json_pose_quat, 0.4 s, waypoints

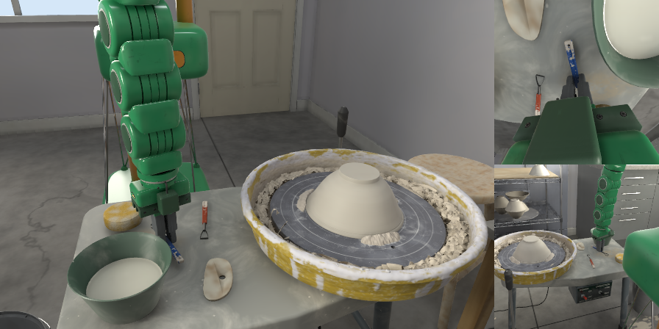R 623 14 537, 0 0 -100, 31 -95 0, 10. Camera 1195 17 966, -86 24 -44, 26 96 1
{"arm": {"position": [0.623, 0.014, 0.537], "rotation": [0.001, -0.988, -0.155, 0.001], "gripper": 0.010}}

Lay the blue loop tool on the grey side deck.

{"arm": {"position": [0.623, 0.014, 0.532], "rotation": [0.001, -0.988, -0.156, -0.001], "gripper": 0.000}}
